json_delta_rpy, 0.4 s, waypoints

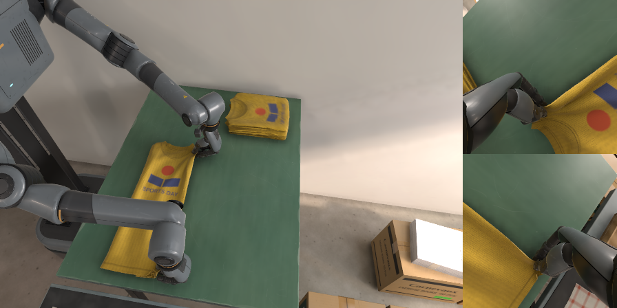R 591 -396 28, -66 0 -75, 75 0 -66, 0, tips 15 38 124, 24 50 125, 6 50 126, -13 48 121. L 602 12 29, -67 -1 -74, -74 1 67, 0, tips 16 -36 124, 24 -51 125, 6 -52 125, -13 -48 121. Base. Camera 799 -641 858, -7 62 -78, 99 14 2

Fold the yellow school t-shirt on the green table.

{"right": {"position": {"x": 2.0, "y": 0.3, "z": 0.0}, "rotation": {"roll": 0.0, "pitch": -1.0, "yaw": 0.1}, "thumb": {"thumb_x": 8.0, "thumb_y": 41.4, "thumb_z": -23.8}, "index": {"index_x": -1.9, "index_y": -25.7, "index_z": -13.8}, "middle": {"middle_x": 0.0, "middle_y": -15.6, "middle_z": -8.7}, "ring": {"ring_x": -0.5, "ring_y": 0.7, "ring_z": 0.0}}, "left": {"position": {"x": 2.0, "y": 0.3, "z": 0.0}, "thumb": {"thumb_x": 7.2, "thumb_y": -42.4, "thumb_z": -23.6}, "index": {"index_x": -2.0, "index_y": 26.5, "index_z": -13.9}, "middle": {"middle_x": 0.0, "middle_y": 13.8, "middle_z": -7.5}, "ring": {"ring_x": 0.3, "ring_y": 0.5, "ring_z": -0.3}}}
